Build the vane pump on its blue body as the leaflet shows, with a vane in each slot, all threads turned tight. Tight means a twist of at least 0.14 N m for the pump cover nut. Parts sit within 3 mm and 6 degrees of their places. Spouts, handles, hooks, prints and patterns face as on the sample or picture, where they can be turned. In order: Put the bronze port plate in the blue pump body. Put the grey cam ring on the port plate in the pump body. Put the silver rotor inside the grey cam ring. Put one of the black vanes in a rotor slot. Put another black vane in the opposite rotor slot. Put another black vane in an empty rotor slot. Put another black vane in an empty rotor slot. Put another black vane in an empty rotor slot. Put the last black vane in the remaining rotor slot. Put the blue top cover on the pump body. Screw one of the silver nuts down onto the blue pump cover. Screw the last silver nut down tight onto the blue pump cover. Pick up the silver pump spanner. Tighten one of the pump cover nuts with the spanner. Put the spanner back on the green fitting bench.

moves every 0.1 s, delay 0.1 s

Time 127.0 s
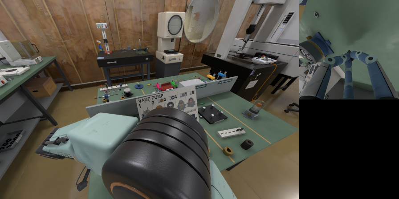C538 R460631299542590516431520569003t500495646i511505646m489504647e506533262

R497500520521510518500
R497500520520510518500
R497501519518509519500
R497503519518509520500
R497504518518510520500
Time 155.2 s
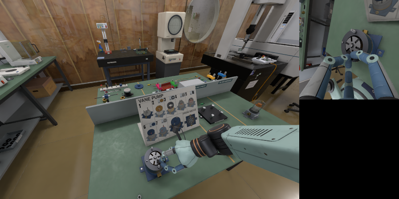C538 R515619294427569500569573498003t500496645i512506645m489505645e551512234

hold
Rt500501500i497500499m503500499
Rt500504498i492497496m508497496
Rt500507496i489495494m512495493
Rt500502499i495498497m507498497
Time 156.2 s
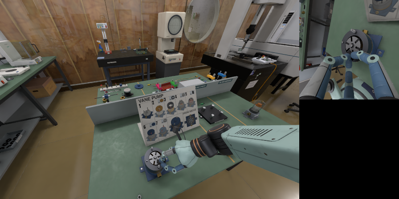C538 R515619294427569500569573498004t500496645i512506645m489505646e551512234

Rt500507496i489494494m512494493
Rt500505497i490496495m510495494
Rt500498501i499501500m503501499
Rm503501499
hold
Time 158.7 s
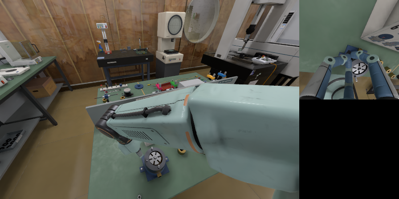C538 R484622307527595515593471520002t500498644i512505645m489504645e532519257

R480527509502495475500t500498501i499501500m502501499
R482528508501496475500
R483528507501496476500m503500499
R487523506501497481500t500501499i496499498m505498498
R492515504500498487500t500505497i491496495m510495495
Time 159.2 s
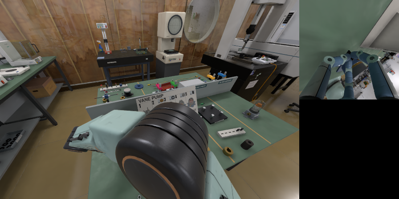C538 R475636311564574520570433526003t500496644i512506645m489505645e502540268

R497508502500499493500t500507496i489495494m512494493
Rt500500501i497500499m504500498
Rt500498501i499501500m503501499
Rt500498501
hold
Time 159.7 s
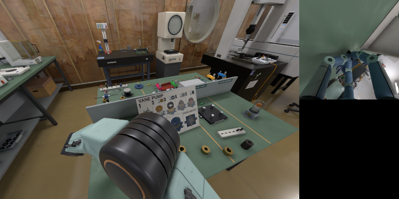C538 R474638312568570521565429527003t500496645i512505645m489505645e498544269

hold
Rt500503499i494498497m507497497
Rt500507496i489495494m512495493
hold
R500501500t500499500i496500499m505499498
R499503500t500497501i499501499m502501499
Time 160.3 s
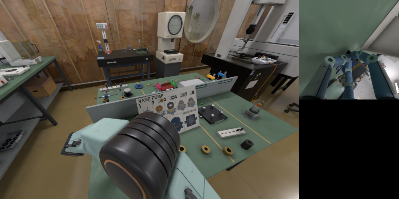C538 R475638312568570521565429527002t500498644i512505645m489504645e498544269

R499504501t500498501
R500503501i499501500
R500502500t500501500i496499499m505499498
Rt500505497i492496496m510496495
Rt500507496i489495494m512494493
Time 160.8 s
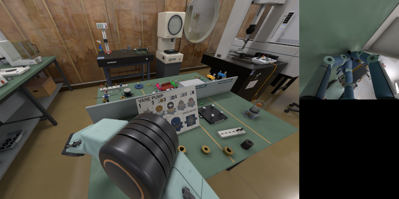C538 R474639312568570521565429527003t500496644i512506645m489505645e497544269

Rt500504498i492497496m509496496
Rt500498502i499501500m503500500
Rt500497502m502501500
Rt500494502i500502501m500502500
Rt500489501i502503501m497503500
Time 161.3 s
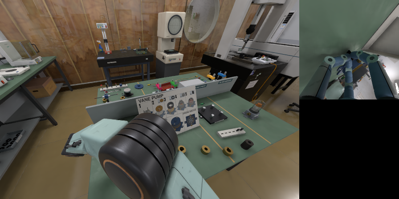C538 R474639312568570521565429527004t500496645i512506645m489505646e497544269

Rt500487501i504503501m496504501
Rm496503501
hold
hold
hold
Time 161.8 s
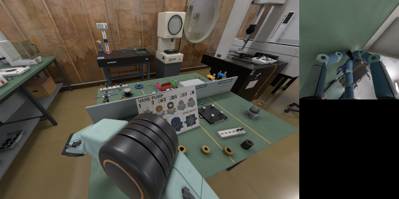C538 R474639312568570521565429527019t500482646i516509646m485509647e497544269

R497497499
R495494498499500502500
R495490498498501509500
R498486499497502516500
R501485500495502521500
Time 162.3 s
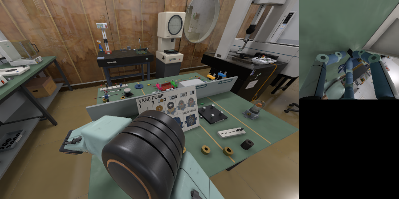C538 R472635311559579518574438527020t500482646i516509646m485509647e502539268

R503486501494502524500
R507488503493503525500
R512491504493503524500
R515493505493503523500
R516495505493503522500
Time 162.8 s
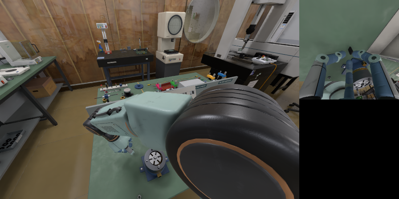C538 R476630312518598505594481528020t500482646i516509646m485509647e525525264

R513497504495502517500
R508498503497502511500
R503499502
R501500501
R500500500500500500500
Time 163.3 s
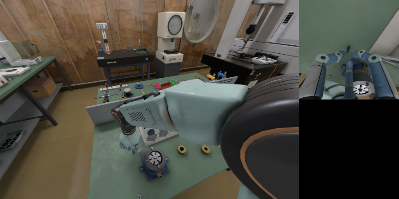C538 R479629314501600500597499526020t500482646i516509646m485509647e534521262

hold
hold
R499504500500498500500
R499509500500496500500
R499513500500496500500
R500515500500497500500
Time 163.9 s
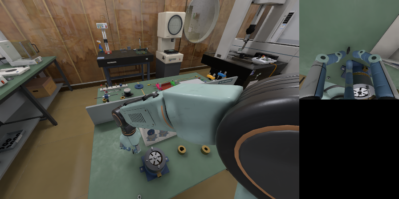C538 R479632314500600500595500530020t500482646i516509646m485509647e532522263

R500514500
R500511500
hold
hold
R500500500
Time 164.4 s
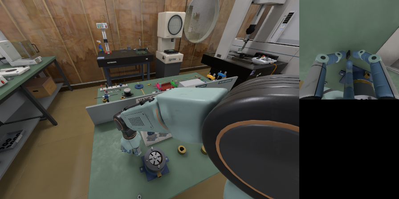C538 R479637314500600500595500531020t500482646i516509646m485509647e531523265

hold
Rt500505500i496498500m504497500
hold
Rt500505500i496497500m505497500
Rt500505500i496497500m505497500
Rt500505500i496497500m505497500
Rt500501500i495497500m503498500
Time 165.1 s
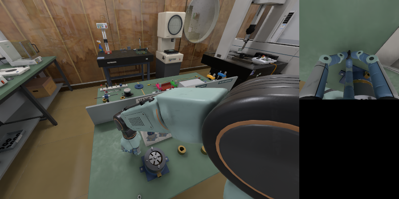C538 R479637314500600500595500531008t500488647i511506647m490506647e531523265

Rt500503498i495497497m506497497
Rt500508496i490494494m510494493
Rt500512493i487493491m514492490
Rt500510494i491494493m507493494
Rt500508496i494494495m503495497
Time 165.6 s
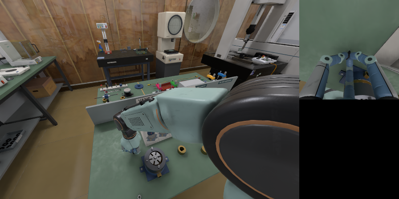C538 R479637314500600500595500531002t500489646i508506646m495505645e531523265

Ri495494496m503494497
hold
R500499500t500509496i495493496m504493497
R500495500t500509495
R500489500i494493496
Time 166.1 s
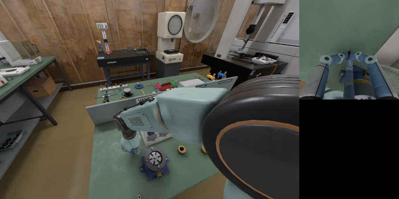C538 R479637314500600500595500531003t500489646i508505645m494505645e531523264

R502480499500499500500t500510495m504493497
R506471497500497501500i494492495m504492496
R514463493500493502500
R523459489499488502500t500511494
R533462486499484502500i493492495m504492496
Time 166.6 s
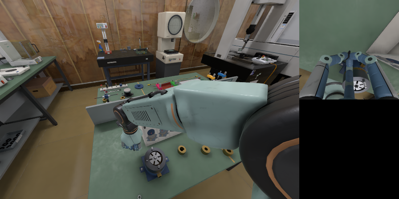C538 R483622311498600500592502539003t500488646i508505645m494504645e541517255

R539469483499481502500t500512494i492491494m505491495
R541483481498480501500
R539497481498481501500
R532506485498485501500
R525509488498488500500i493491495m504491496
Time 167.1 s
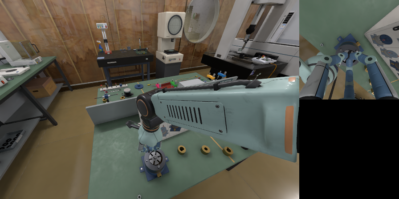C538 R504611302495600496574506567002t500489646i508505645m494504645e555513239

R517508492499492499500
R511505495499495500500
R506503497
hold
Ri494491494m503491496
